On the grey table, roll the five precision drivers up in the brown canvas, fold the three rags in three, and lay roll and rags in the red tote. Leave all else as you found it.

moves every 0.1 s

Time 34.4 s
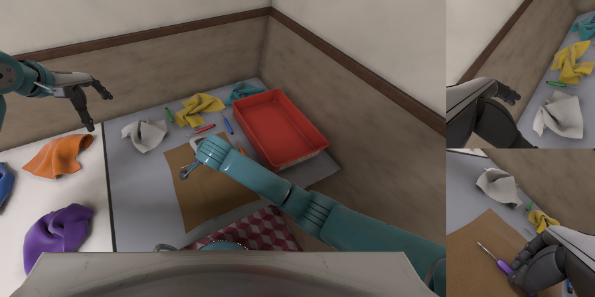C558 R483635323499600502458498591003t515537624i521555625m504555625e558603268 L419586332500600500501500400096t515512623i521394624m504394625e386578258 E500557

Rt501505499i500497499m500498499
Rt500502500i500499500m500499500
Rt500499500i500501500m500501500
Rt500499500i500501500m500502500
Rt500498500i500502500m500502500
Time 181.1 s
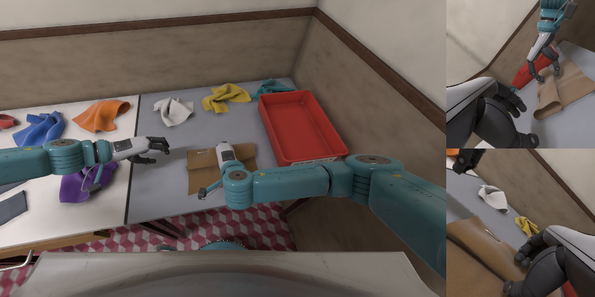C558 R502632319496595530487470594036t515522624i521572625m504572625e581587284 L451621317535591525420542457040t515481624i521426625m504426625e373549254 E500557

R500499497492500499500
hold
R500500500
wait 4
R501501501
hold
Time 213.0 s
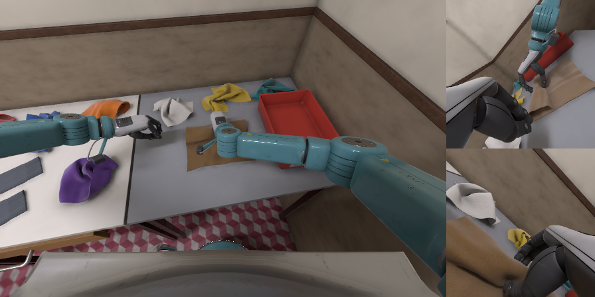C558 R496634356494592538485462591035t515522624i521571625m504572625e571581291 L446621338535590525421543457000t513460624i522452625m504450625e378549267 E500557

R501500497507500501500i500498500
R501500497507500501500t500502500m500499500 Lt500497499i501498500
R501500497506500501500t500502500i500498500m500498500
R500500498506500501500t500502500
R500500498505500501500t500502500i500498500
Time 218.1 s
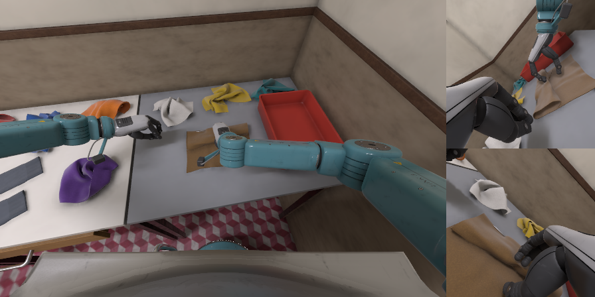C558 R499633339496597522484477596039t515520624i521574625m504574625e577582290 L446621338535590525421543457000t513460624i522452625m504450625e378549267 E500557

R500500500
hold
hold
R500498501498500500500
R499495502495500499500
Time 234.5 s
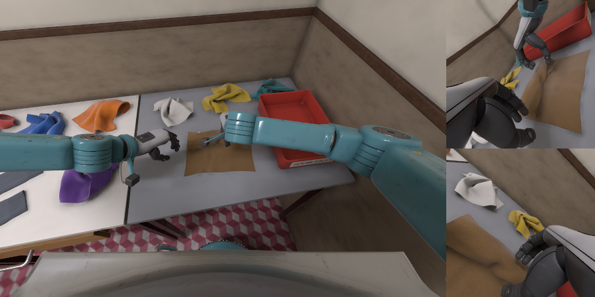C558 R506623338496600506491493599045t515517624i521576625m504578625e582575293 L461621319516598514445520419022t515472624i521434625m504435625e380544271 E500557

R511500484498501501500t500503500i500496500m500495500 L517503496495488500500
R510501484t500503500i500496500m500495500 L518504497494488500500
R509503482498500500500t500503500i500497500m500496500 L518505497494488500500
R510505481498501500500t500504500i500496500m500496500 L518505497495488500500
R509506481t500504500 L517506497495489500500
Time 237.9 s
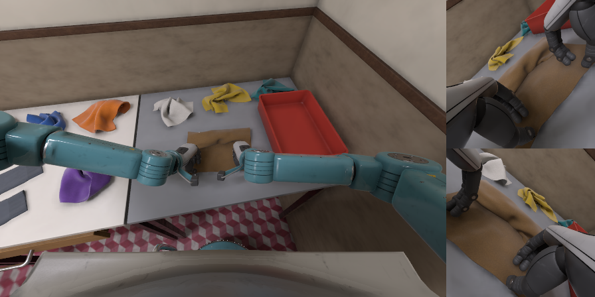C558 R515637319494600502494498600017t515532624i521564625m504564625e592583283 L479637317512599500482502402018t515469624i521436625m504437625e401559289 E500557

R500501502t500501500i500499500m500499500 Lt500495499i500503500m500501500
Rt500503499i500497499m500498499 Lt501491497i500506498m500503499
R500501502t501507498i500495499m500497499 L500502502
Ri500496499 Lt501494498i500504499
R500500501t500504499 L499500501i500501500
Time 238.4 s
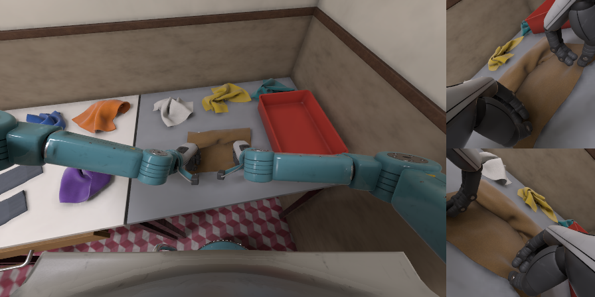C558 R515637320494600502494498600007t516538622i521559624m504561624e592583283 L479637317512599500482502402005t516461622i521442624m504440624e401559289 E500557

R500500501t500502500i500499500 L499500501
R500500502m500499500 Lt499502501i500499501
Ri500499500 L500500502t499506503i500497502m500500502
R500500501t500502500i500498500m500498500 Lt499503503i500500502m500502502
Lt499500502i500503501m500503502
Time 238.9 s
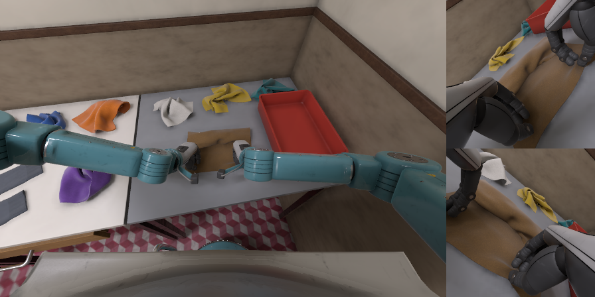C558 R515637321494600502494497600005t516539622i521558624m504559624e592583283 L478637318512599500482503402008t515464624i521440626m504442625e401559289 E500557

Rt500503499 L500501500t500496501i500506500m500504501
Ri500498499m500498500 Lt500495500i500507500m500505500
Lt500494500i500507500m500505500
Lt500493500i500507499m500506500
Ri500499500 Li500507498m500505500
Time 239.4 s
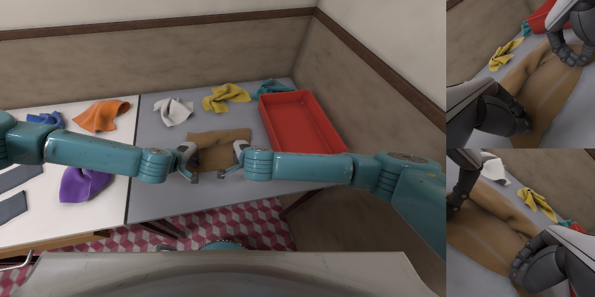C558 R515637321494600502494497600000t516541622i521556623m504557624e592583283 L478637318512599501482503402000t515459626i521448626m504448626e401559289 E500557

Lt500494499m500505500
Lt500493498i500506498m500503499
Rt500501500 Lt501489496i499508497m500503498
Lt501486495i498510496m500504498
Rm500499500
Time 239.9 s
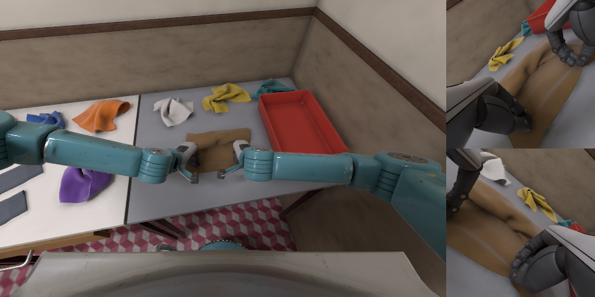C558 R515637321494600502494497600000t516541622i521555624m504557624e592583283 L478637318512599500482503402000t514456625i521449626m504452625e401559289 E500557

L500500500500500501500t501489497i499509497m500502499
Rt500502500i500499500 L499499499501501502500t502497499i500503499m500497500
L499497499501503503500t501503499i500496500m500494500
Ri500498500 L499496499501503503500t501510500i500492500m500491501
Rm500499500 L500496499501502502500t500503499i500499499m500497501
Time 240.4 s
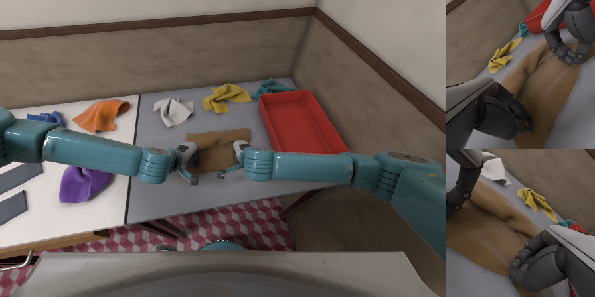C558 R515637321494600502494497600000t516542622i521555624m504556624e592583283 L478636317508600501478503402001t515461625i521444626m504445625e402558289 E500557

Rt500502499i500497499 L500497499501502501500t500506500i500495500m500494501
Rt500503499m500499500 L499498498i500498500
Rm500499500 L499499497500500501500t500509500i500491500m500491500
L500500496t500508500i500492500m500492500
L501500495500500500500
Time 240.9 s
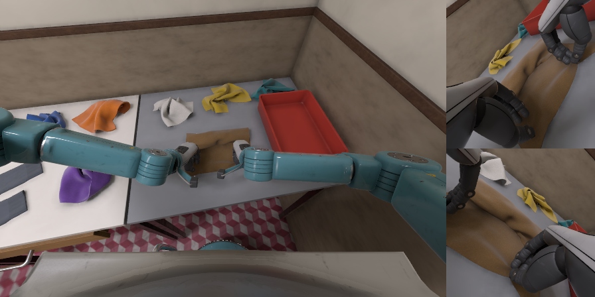C558 R515637321494600502494497600000t516542622i521555624m504555624e592583283 L478635316507600502477503403019t515470625i521436626m504436626e401558289 E500557

L501501496
L500503498
L500504500
L500504500
L500503500
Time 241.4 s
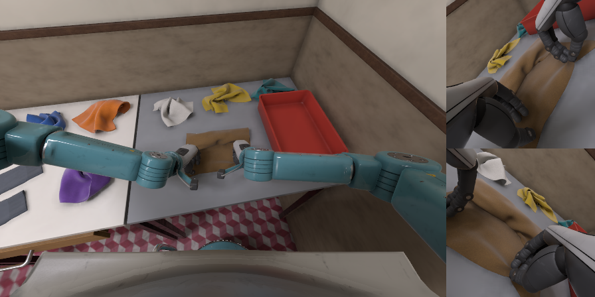C558 R515637321494600502494497600000t516542622i521555624m504555624e592583283 L478636315507600502477504403022t515471624i521435626m504435626e401559289 E500557

L500504500
Lt500499500i500502500m500502500
Lt501498500
L500502501t501498500
L500502502t501493499i500504499m500502499
Lt500496500i500504500m500504500
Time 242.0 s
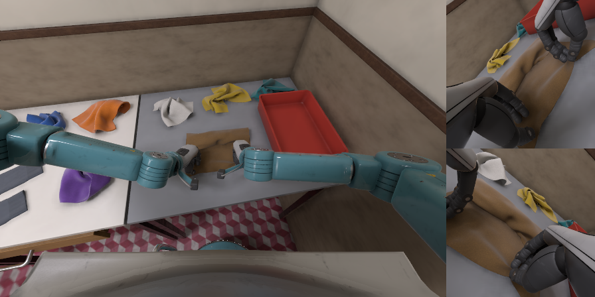C558 R515637321494600502494497600000t516542622i521555624m504555624e592583283 L478637315507600502477503403019t515470624i521437626m504436626e402559289 E500557

L499502502t501497499i500503499m500502499
L499502502t501495498i499505498m500503499
L499502502t501492498i499506498m500503499
hold
L500501501
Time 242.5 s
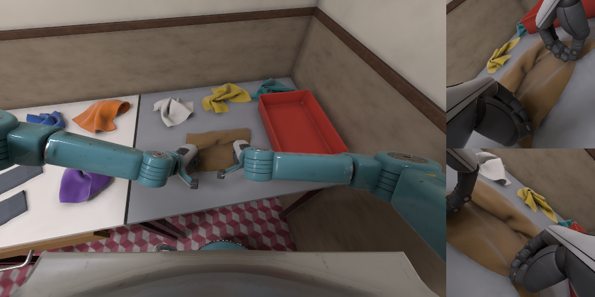C558 R515637321494600502494497600000t516542622i521555624m504555624e592583283 L478637316507600502477504403004t516462622i521444624m504441624e402559289 E500557

L500500501m500501500
L500500502i500501500m500501500
Lt500499500
Lt500498500m500501500
Li500502500
Lm500501500
Lt500498499m500501500
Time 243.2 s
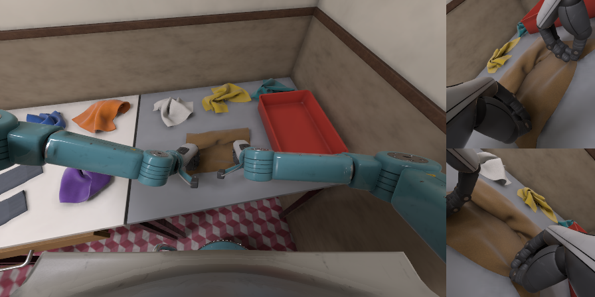C558 R515637321494600502494497600000t516542622i521555624m504555624e592583283 L478637317507600502477504403000t516458623i521446624m504444624e402559289 E500557

Li500503499m500502500
Lt500497499
hold
hold
R500497501t500504499i499497499m500499500 L500497500t500496499i500503499e501495502
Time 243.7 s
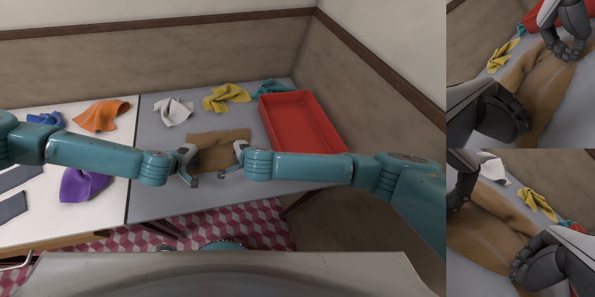C558 R515637321494600502494498600000t516542622i521555624m504555624e592583283 L478637317507600502477504403000t516458622i521447624m504446624e402559289 E500557

R500494501t500505499i499496499 L500494501t500495499i500504499m500501500
R500492502 L500493501
R500493502t500506498i500495498m500499499 L500493502t501495498
R500493502i500494498m500498499 L500492502t500501502i500501501m500502501
R500493502 L500492502i500502501m500502501
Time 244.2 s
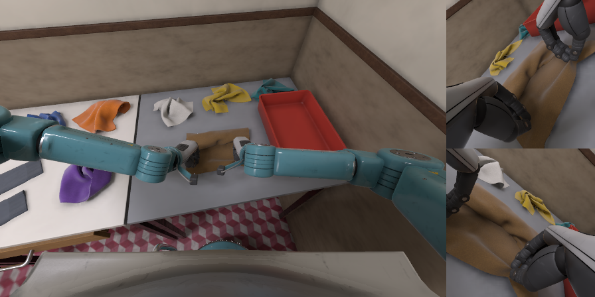C558 R515633322494600502494497600000t515542623i521554624m504554624e592582284 L478633318507600502477504403000t515458624i521446625m504447625e401556290 E500557

R500493502 L499493502499500500500t500500502i500503501m500503501
R499493503 L499493503t500498499i500503499m500501500
R499493503499500500500e500494506 L500494503499500501500t501492497i500506497m500503499
Lt501488495i499509496m501504498
Rt501506498 L500499501t500495499i500504499m500502500
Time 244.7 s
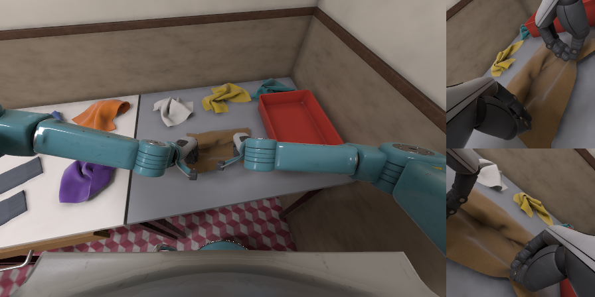C558 R515630323494600501494498600000t515542623i521554624m504553624e592579286 L478631318507600500477502403000t515457624i521448625m504450624e401554290 E500557

L500499500
hold
Lt501496499i499503499
hold
Lt501497499
hold
Li500503499
Lt500497499
hold
hold
hold
hold
hold
hold
hold
hold
hold
hold
hold
hold
hold
hold
hold
hold
hold
Lt501496499
hold
hold
Lt500497499
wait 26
L500501499500499500500t501496499
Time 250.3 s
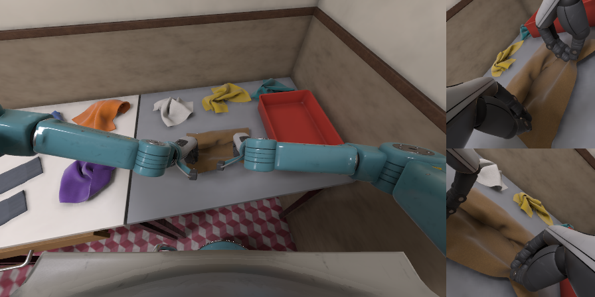C558 R515630323494600501494498600000t515542623i521554624m504553624e592580286 L478630319507600501477502403000t515458624i521448626m504450625e401554290 E500557

L499501499500498500500t501497499m500499500
L499502498500497500500t501503500i500498500m500495500
L499502498500496499500t500502500m500496500
L500503498500496499500t500508500i500493500m500492500
L499503498501495500500t500502500i500498500m500498500
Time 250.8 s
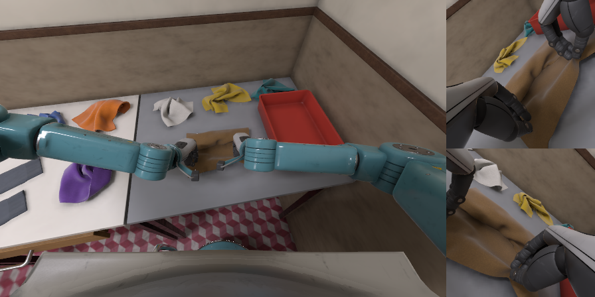C558 R515630323494600501494498600000t515542623i521554624m504553624e592580286 L477632318507600501484502401003t515462624i521444626m504444625e401556290 E500557

L499503497501495500500t500507500i500494500m500494500
L499503497500495499500t500502500i500498500m500498500
L499504498500495499500t500507500i500493500m500493500
L499503498500496500500t500502500i500498500m500498500
L499502498500497500500t500506500i500494500m500494500
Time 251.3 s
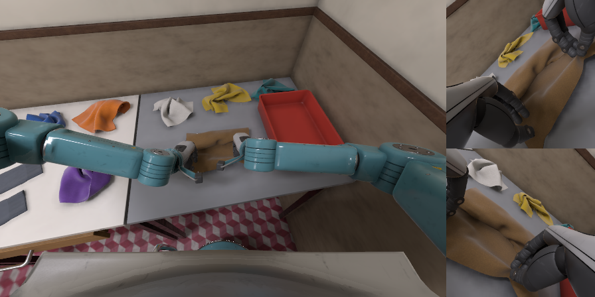C558 R515630323494600501494498600000t515542623i521554624m504553624e592580286 L477633316508600502492503400015t515468624i521438626m504438625e402559289 E500557

L499502498500497500500t500509500i500491500m500491500
L500503499
L500503500
L500504501
L500505500
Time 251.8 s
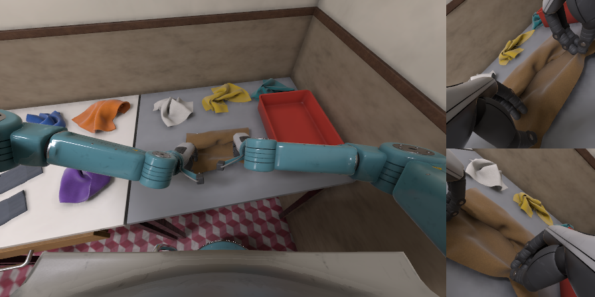C558 R515630323494600501494498600000t515542623i521554624m504553624e592580286 L476635316508600502494503400032t515476624i521430626m504430625e403560289 E500557

L500506500
L500506500
L500505500
L500504500
Lt501500500
hold
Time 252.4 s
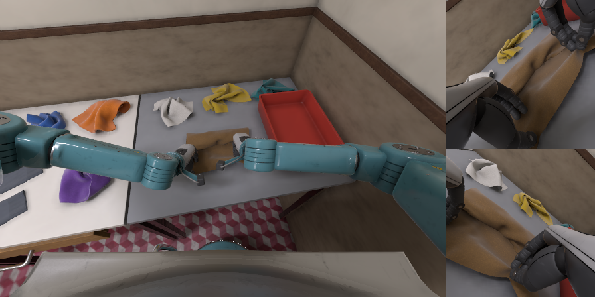C558 R515630323494600501494498600000t515542623i521554624m504553624e592580286 L477637316508600503494503400032t514477624i521430626m504430625e403562289 E500557

hold
Lt501499500i500502500m500502500
Lt501496500i500504499m500501500
Lt501492499i499506499m500502500
L500503501t502489498i499507498m501503499
hold
Lt501493498i500504499m500503499
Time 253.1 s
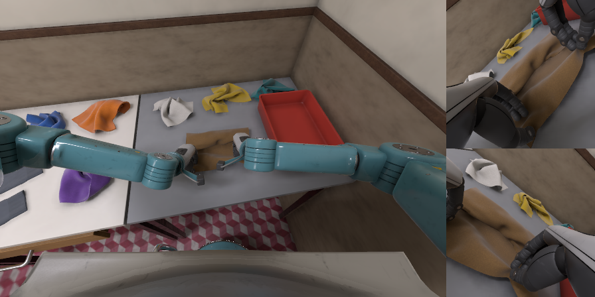C558 R515630323494600501494498600000t515542623i521554624m504553624e592580286 L477637316508600502494503400017t516467623i521437624m504433624e403562289 E500557

Lt500497499
L500501500t500499500
Lt500501501i500500501m500501501
Lt500499500i500501500m500502500
L500501501t500498500i500502500
Lt500496499i500503499m500503500
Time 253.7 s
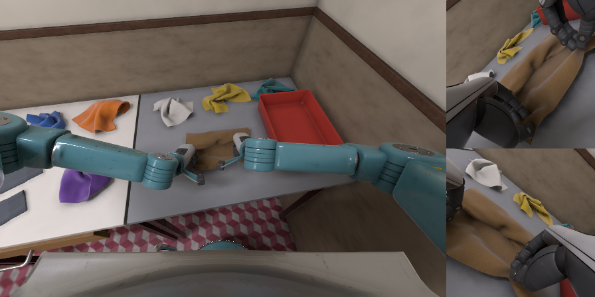C558 R515630323494600501494498600000t515542623i521554624m504553624e592580286 L477637317508600503494503400011t516464622i521440624m504436624e403562289 E500557

L500501501
Li500502500
L500501501i500502500e501497502
Lm500501500
L500501501t500498500
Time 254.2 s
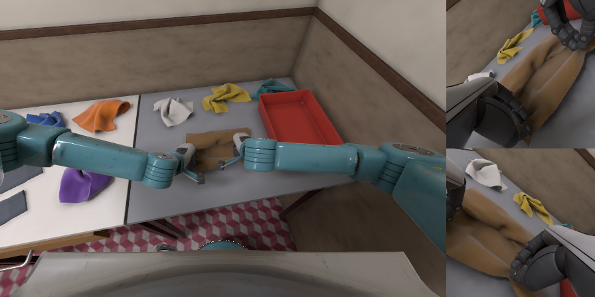C558 R515630323494600501494498600000t515542623i521554624m504553624e592580286 L477637317508600503494503400006t516462622i521443624m504438624e404561289 E500557

Li500501500m500501500
Li500501500
L500500501t500498500i500502500m500501501
hold
L500501501t500498500
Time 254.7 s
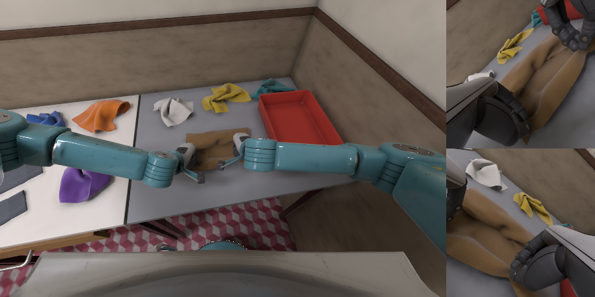C558 R515630323494600501494498600000t515542623i521554624m504553624e592580286 L477637318508600503494503400003t516460622i521444624m504440624e404561290 E500557

L500501501t500497499i500502499m500502500
L500501501i500503499
L500501501
L500501501
L500501501
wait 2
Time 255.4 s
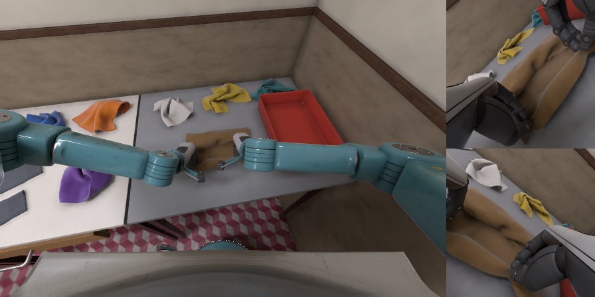C558 R515630323494600501494498600000t515542623i521554624m504553624e592580286 L477637318508600503494503400001t516460622i521445624m504442624e404561290 E500557

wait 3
R500499501 L500497501t500496499
R500498501 L500493502i500503499
R501497502 L500490503m500501500
R501497502 L500490502t500496499
R500497503 L500490503
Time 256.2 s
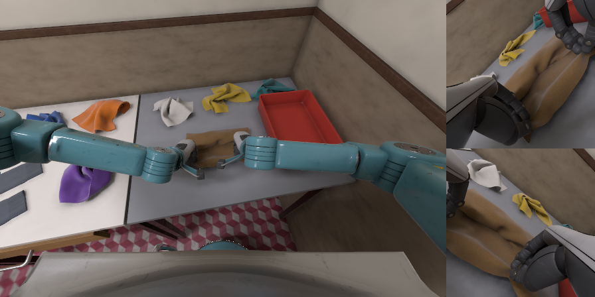C558 R515629323494600501494498600000t515542623i521554624m504553624e592579286 L477634319508600502494503400001t516459622i521445624m504443624e403559290 E500557

R499496503 L499491504t500495499i500504499
R499495503 L499491504
R500494503 L500490504m500501500
R500493506 L500490506t500495498i499505499e498491502
R500492508499500500500 L499491508499500500500e498490502
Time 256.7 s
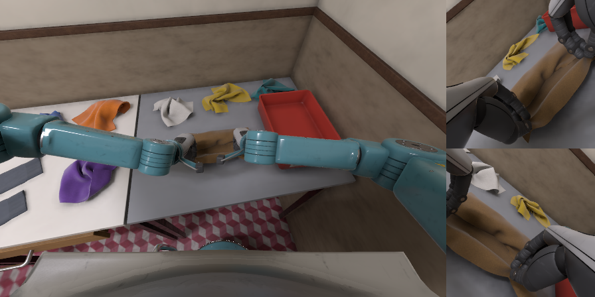C558 R515627325494600501494498600000t515542623i521554624m504553624e592578287 L476629321508600503494503400000t516459622i521444624m504443624e402556290 E500557

R499491509 L498491509m500501500e499490502
R499490509499500500500 L499491509499500500500t501494498i500505498
R499491511498500500500 L499491510498500500500m500501500
R499491514498500500500 L499492513498500499500i500505498
R499491515498500500500 L499493514498500499500
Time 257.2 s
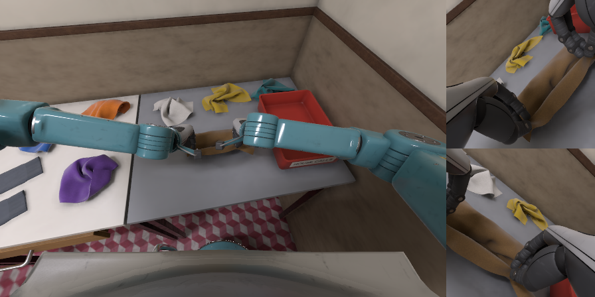C558 R514621331494600498494501600000t515542623i521554624m504553624e591574290 L476624327508600500494500400000t515459622i521445624m504444624e402551291 E500557

R499491514498500500500 L499493514497500500500
R499493516497500500500 L499494515
R499495517 L499495516498500500500
R498495518498500500500 L499496516498500500500
R498495518498500499500 L499497516497500500500e504492504
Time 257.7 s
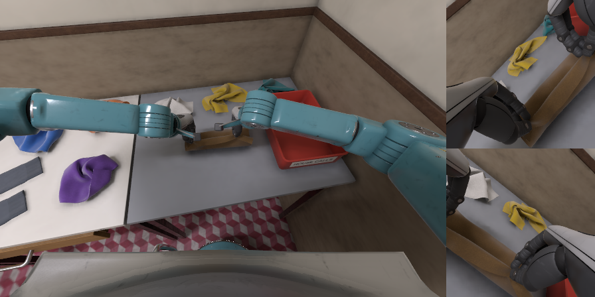C558 R514618339495600494494506600000t515542623i521554624m504553624e588571293 L475621335508600495494496400000t515459622i521445624m504444624e403548292 E500557

R499498517497500499500 L499499515497500500500e505493504
R499501517497500500500 L499501514497500500500e504496503
R499502517497500500500 L499503513497500499500e505498503
R499503517497500500500 L499504514497500499500
R499504515497500500500 L499504512497500500500
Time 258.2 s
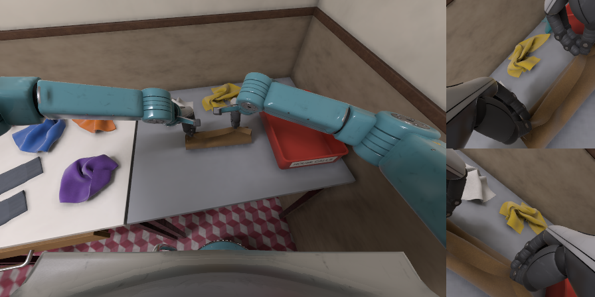C558 R513618348495599488494512599000t515542623i521554624m504553624e582569296 L474622342509599489494490401000t515459622i521445624m504445624e406546294 E500557

R500506513498500500500 L499505510497500500500
R499507512498500500500 L499506509
R499508512498500500500 L499507509498500500500
R499508511498500500500 L500507507498500500500
R500509508498500500500e493497503 L500507505498500499500
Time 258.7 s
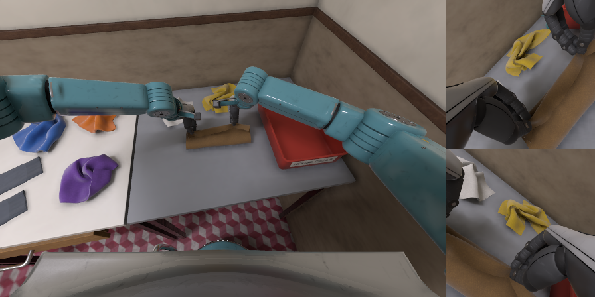C558 R513622355496598483494517598000t515542623i521554624m504553624e577569297 L474625347509598485494485401000t515459622i521445624m504445624e409547296 E500557

R500509507498500500500 L499506504498500500500
R499508506498500500500 L499506504498500500500
R500505504 L500504503
hold
hold
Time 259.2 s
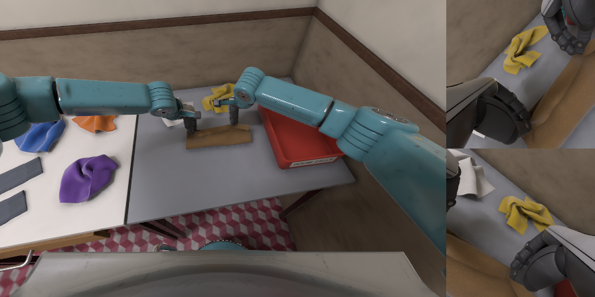C558 R512625357496598480494519598000t515542623i521554624m504553624e575568298 L474628348510598482494483402000t515459622i521445624m504444624e410548296 E500557

hold
hold
R500502503 L500501502499500500500
R500503505499500500500 L500502505
R499503507 L500502506499500500500
R499503507499500500500 L499502506499500500500
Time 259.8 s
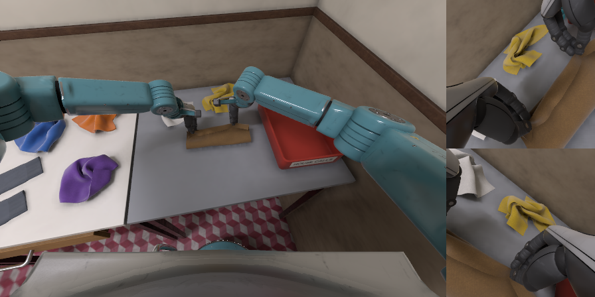C558 R512626358496598480494520598000t515542623i521554624m504553624e573568299 L474628350510598481494482402000t515459622i521445624m504444624e411549297 E500557

R500504506499500500500 L499503505499500500500
R500505505499500500500 L500504505499500500500
R500505505 L500504505498500500500
R500505505499500499500 L500503504
R499503503
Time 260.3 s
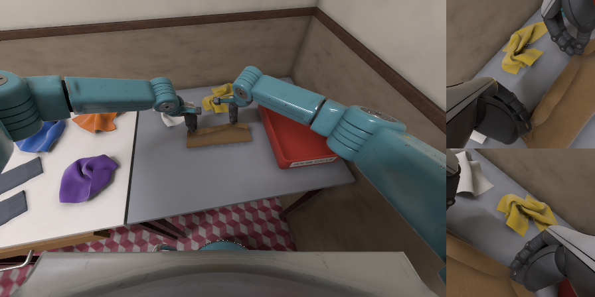C558 R512629362496597477494522597000t515542623i521554624m504553624e569568299 L474630352510597478493479402000t515459622i521445624m504444624e413550298 E500557

hold
hold
hold
Rt501505498i500496499m500499500 Lt501495499
Rt500501500i500499500m500501501 Lt500499500i500502499m500499500
